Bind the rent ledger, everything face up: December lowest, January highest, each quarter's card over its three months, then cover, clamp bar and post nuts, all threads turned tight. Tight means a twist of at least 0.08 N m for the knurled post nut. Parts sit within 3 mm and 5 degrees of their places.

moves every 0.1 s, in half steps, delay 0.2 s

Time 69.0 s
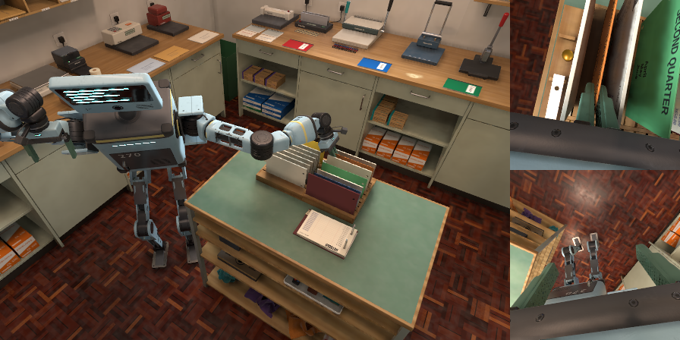C543 R337683462500600501401500484110e272665481 L599759544542587473446500416002e511714519

hold
L500470500e500482500
L500440500e501468502
L500420500
L500414500
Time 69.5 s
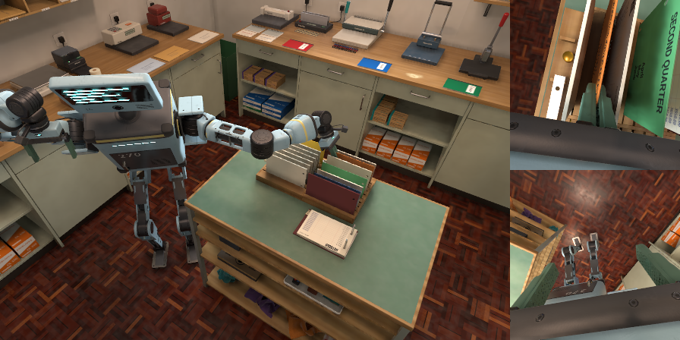C543 R338683462500600501401500484110e272665481 L599755544542587473446500416001e511713519

L500410500
L500412500
L500422500
L500438500
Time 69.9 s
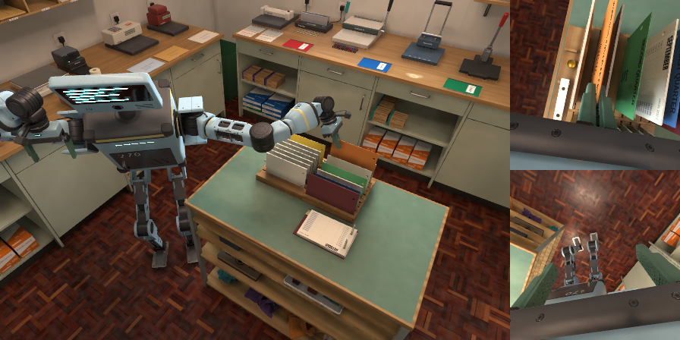C543 R337683462500600501401500484110e272665481 L599736544542587473446500416001e511705520

L502464499
hold
hold
hold
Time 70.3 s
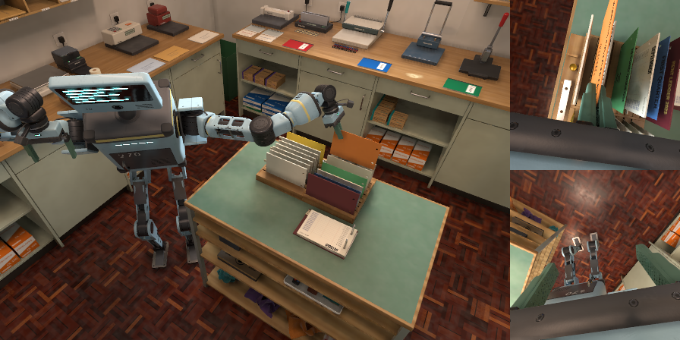C543 R337683462500600501401500484110e272665481 L599725544542587473446500416001e512700523

L499474485503500497500e491486488
L494452468510502494500e484480474
L481460445520502490500
L468482429528502485500
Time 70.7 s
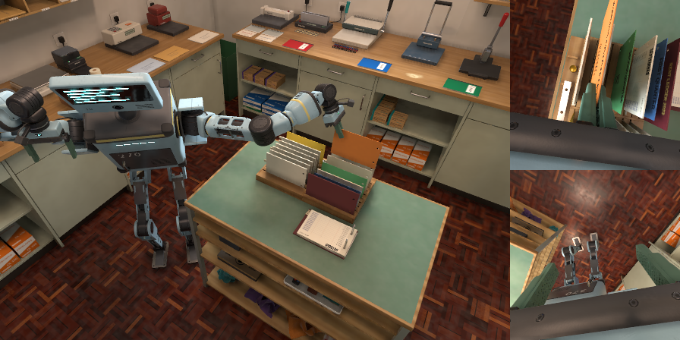C543 R338683462500600501401500484110e272665481 L599721542543587475445503416001e511699523

L460496417532502483500
L458500418534502483500
L460502419534504483500
L460504419534504483500
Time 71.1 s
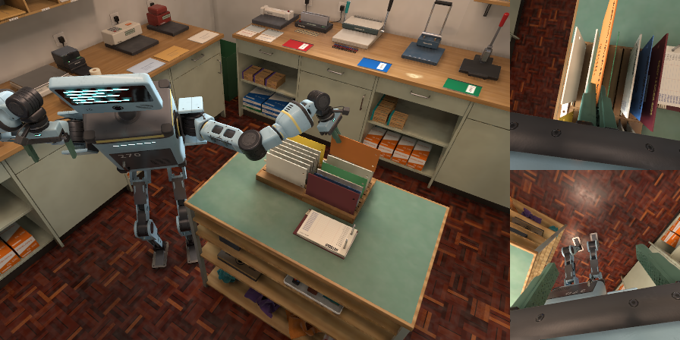C543 R337683462500600501401500484110e272665481 L592717526552585492446526420001e502704506

L458506418532502483500e431562443
L460508417532502483500
L460510417534504483500
L460514417534504483500
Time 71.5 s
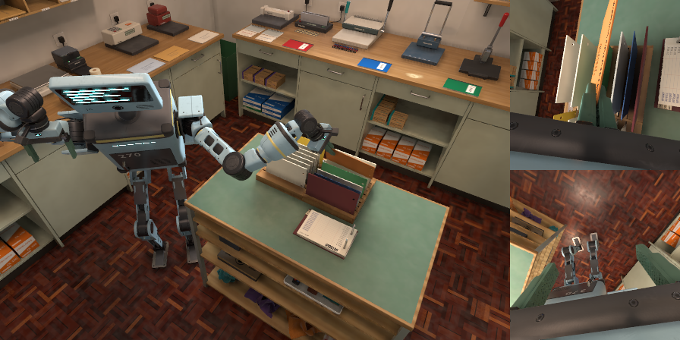C543 R337683462500600501401500484110e272665481 L583719508563577512449552431001e488718491

L457516416532504483500
L459518415532504483500
L460522419532504483500
L462530422534504483500
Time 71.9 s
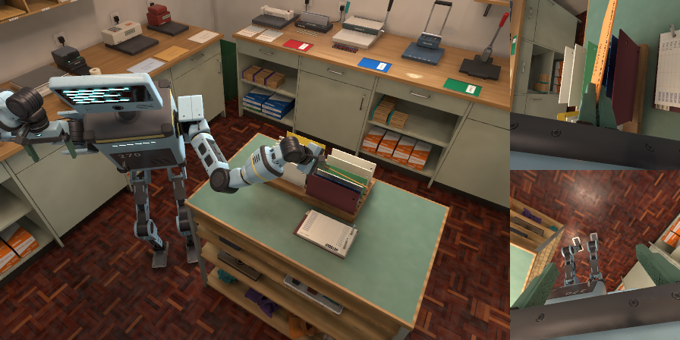C543 R337683462500600501401500484110e272665481 L575721492572565526455571447001e475732485

L467542429534504483500
L470554439531504482500
L477568451531504482500
L481582460532504483500
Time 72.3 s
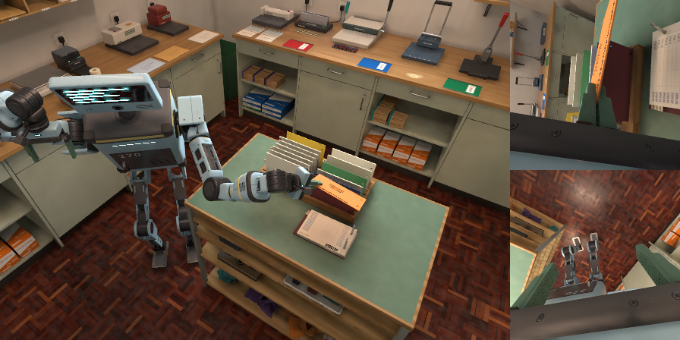C543 R337683462500600501401500484110e272665481 L566729474581544539466589471001e466745485

L487592471532502483500
L492592479528502485500e492548531
L495576487524502489500
L494554490516502492500
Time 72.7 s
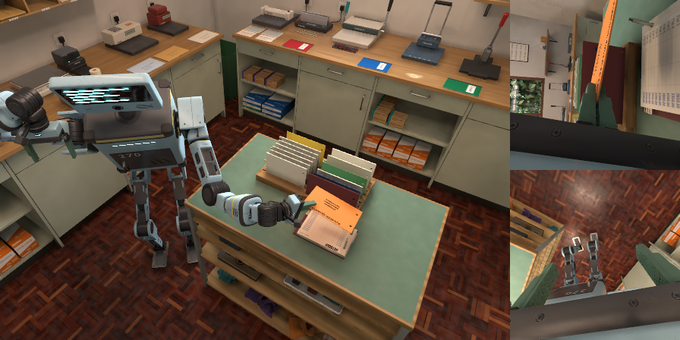C543 R337683462500600501401500484110e272665481 L562748466586522546478597495001e463758491

L498528494509502495500
L500508500
hold
hold
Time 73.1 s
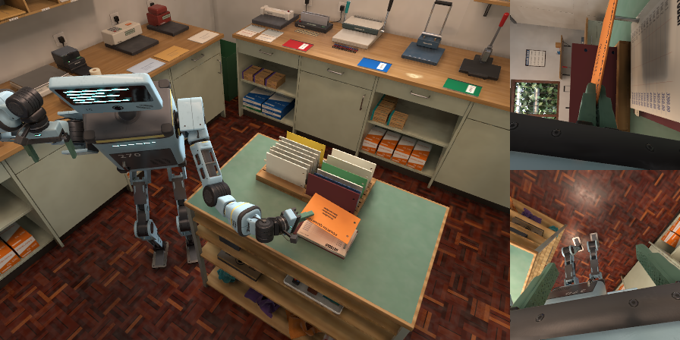C543 R337683462500600501401500484110e272665481 L561758464588512546483598505001e462764496

L501506497
L503510497501500502500
L503514497
L502518499
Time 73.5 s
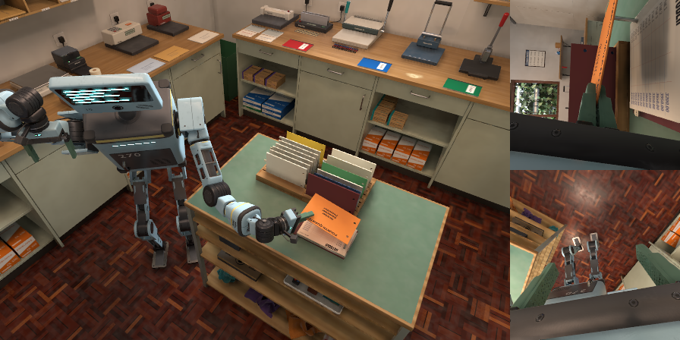C543 R337683462500600501401500484110e272665481 L561759464588513546483598505001e463764496

L500524500
L500530500
L500538500
L500544500
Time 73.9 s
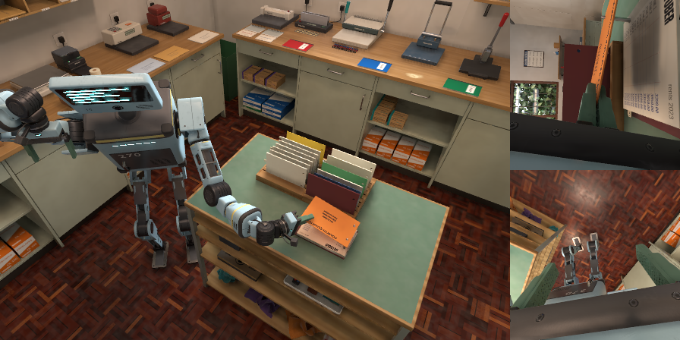C543 R337683462500600501401500484110e272665481 L561763464588513546482598505001e463764496

L500542500
L500536500500500500540
L500522500500500500540
L500506500498500501540
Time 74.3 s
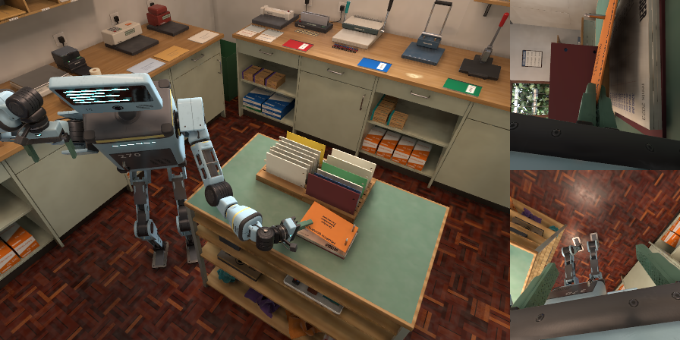C543 R337683462500600501401500484110e272665481 L561772464588513546482598505001e464765498

L500500500498500501527
hold
hold
hold
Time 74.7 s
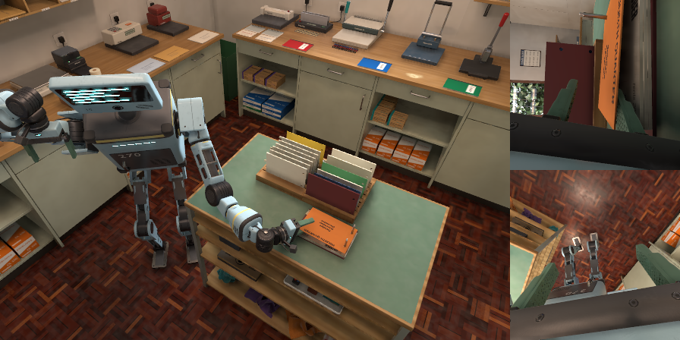C543 R337683462500600501401500484110e272665481 L561774464588514546482598505048e465765498

L500498500
hold
hold
hold
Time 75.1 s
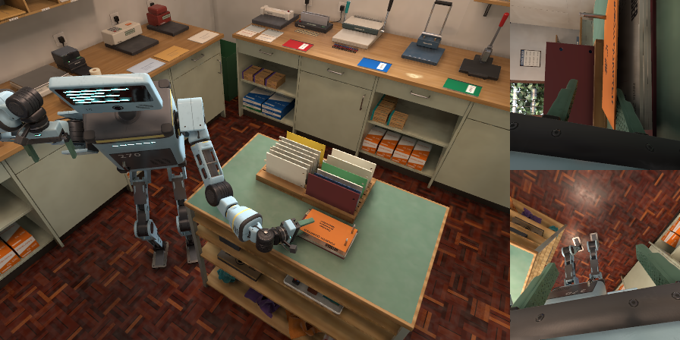C543 R337683462500600501401500484110e272665481 L561774464588514546482598505048e465765498

L468500482
L436500467
L419500456
L422494459498500501500
L448468475491498505500
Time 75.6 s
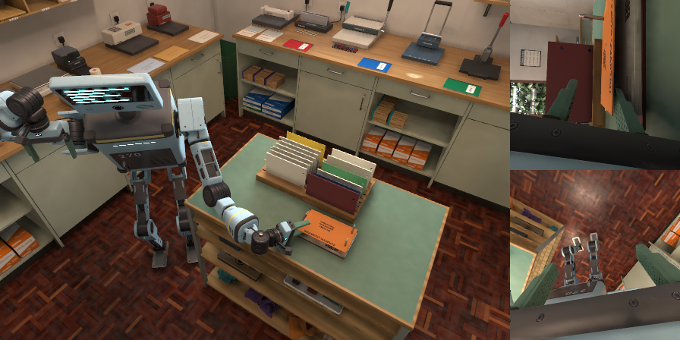C543 R338683462500600501401500484110e272665481 L555774460588514546482598505048e461766497

L479440495484498508500e469484480
L498416507476496511500e476474475
L504404511473496514465
L509400514472498515500
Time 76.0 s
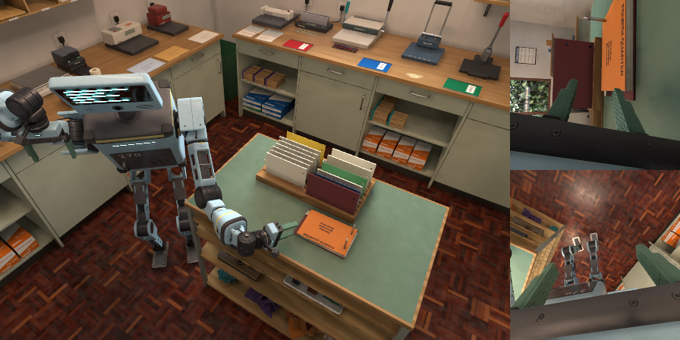C543 R337683462500600501401500484110e272665481 L543767455587520546478598498048e452764493

L512400519472498515500
L518404530472496515500
L524412540470496516500
L533422552468496517500
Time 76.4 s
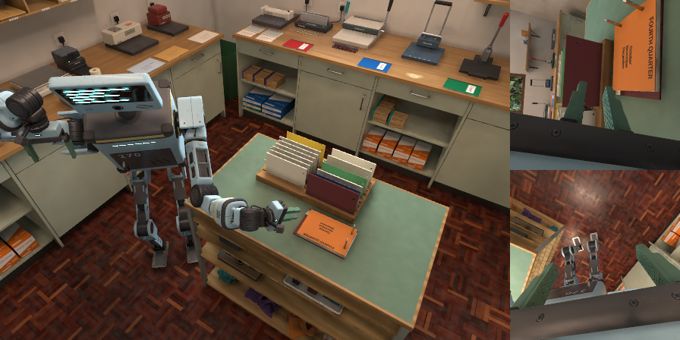C543 R337683462500600501401500484110e272665481 L545745458583539541468592478017e451755486

L539432562468496517500
L544442571468496517500
L546450575468496517500
L546458577468496517500e547430495
